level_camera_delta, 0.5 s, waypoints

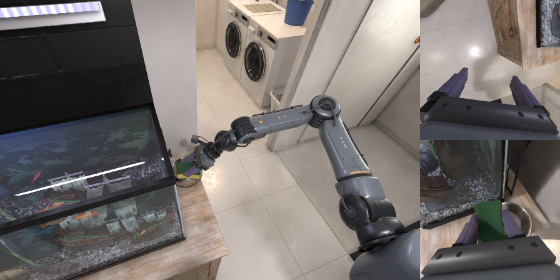R -72 722 489, -72 68 -12, -15 0 99, 51. L 17 538 -72, -9 99 11, 10 -10 99, 94. Base. Camera 1670, 2 75 67, 100 -3 0

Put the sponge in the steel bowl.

R476532538499502510498 L500500500 B500500500
